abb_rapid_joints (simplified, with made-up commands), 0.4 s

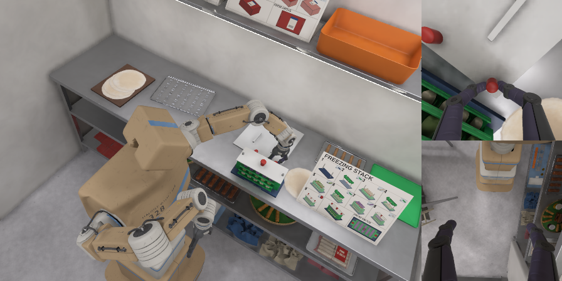R joints 136 -1 -103 107 -62 39 113, 283 -34 242, 0 0 -100, 0 100 0, 126, tips 0 -74 146, 0 74 147. L joints -64 132 -5 65 -18 41 -19, 365 631 26, 0 0 -100, 77 64 0, 14, tips 0 16 145, 0 -15 145. Torso joints 531. Base. Camera 466 -457 1414, -27 57 -78, 85 52 9
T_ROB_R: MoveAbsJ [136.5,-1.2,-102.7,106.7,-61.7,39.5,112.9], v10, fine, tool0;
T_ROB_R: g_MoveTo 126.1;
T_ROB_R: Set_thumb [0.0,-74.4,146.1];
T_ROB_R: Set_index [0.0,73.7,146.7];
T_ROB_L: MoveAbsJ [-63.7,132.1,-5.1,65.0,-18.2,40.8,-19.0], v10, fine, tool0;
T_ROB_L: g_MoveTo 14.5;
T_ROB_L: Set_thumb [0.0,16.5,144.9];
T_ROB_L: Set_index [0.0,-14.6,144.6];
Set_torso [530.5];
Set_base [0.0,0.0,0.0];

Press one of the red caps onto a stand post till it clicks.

T_ROB_R: MoveAbsJ [136.5,-1.1,-102.7,106.8,-61.7,39.4,113.0], v10, fine, tool0;
T_ROB_L: MoveAbsJ [-54.4,133.7,-9.7,68.3,-21.7,43.6,-20.7], v150, fine, tool0;
T_ROB_L: g_MoveTo 0.0;
T_ROB_L: Set_thumb [0.0,-4.1,134.5];
T_ROB_L: Set_index [0.0,14.8,129.0];
